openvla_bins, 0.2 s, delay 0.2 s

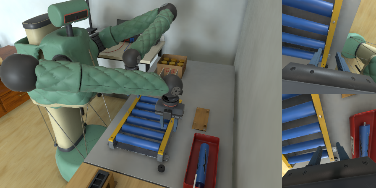R 119 141 950, 3 83 56, 94 17 -30, 45. L -40 1 1169, 2 84 55, -94 -17 30, 45. Base. Camera 760, -3 -83 -55

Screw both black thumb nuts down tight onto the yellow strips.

118 148 98 128 128 128 105 138 108 158 128 128 128 105 128 128 128
